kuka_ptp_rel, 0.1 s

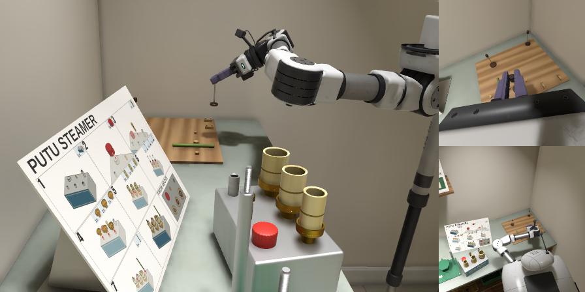R joints -36 95 81 124 138 91 -85, 782 -177 211, 84 -1 -55, -1 -100 1, 12. Torso joints 606. Camera 585 1030 473, 13 -92 -37, -99 -16 6

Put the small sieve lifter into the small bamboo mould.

PTP_REL {A1 -3.24, A2 0.18, A3 -1.65, A4 2.28, A5 -1.31, A6 1.29, A7 -0.02}
GRIP(0.0)
